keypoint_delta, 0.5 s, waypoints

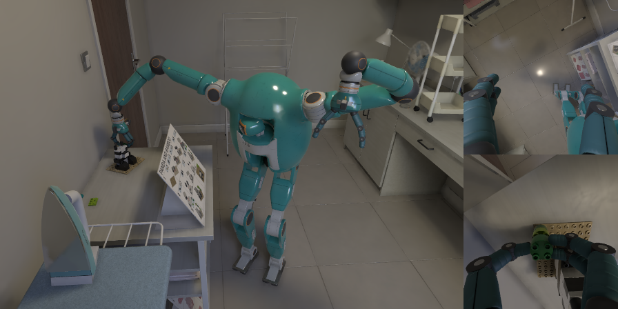R -585 805 1509, 1 100 0, 94 -1 -34, 23, tips 0 -21 129, 12 18 130, -12 19 130. L 340 466 923, -10 97 -20, -89 0 46, 126, tips 0 75 145, 12 -74 147, -12 -74 147. Base. Camera 1618, 0 49 87, 100 1 0

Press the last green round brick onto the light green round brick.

R499508500515499495487500505t500512495i500491496m500490496 L500500500 B500500500
